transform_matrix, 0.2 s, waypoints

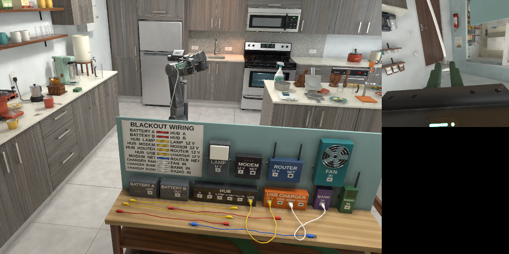R 421 23 591, 69 -70 -18, 71 70 0, 16. Base. Camera 2331 182 983, -92 -3 -40, -4 100 2
matrix: -0.125 0.712 0.691 0.421 0.132 0.702 -0.700 0.023 -0.983 0.003 -0.182 0.591; gripper: 0.016
base: 0.000 0.000 0.000

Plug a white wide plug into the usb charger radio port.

matrix: -0.125 0.711 0.692 0.420 0.132 0.703 -0.699 0.024 -0.983 0.004 -0.182 0.591; gripper: 0.000
base: -0.014 -0.046 0.081
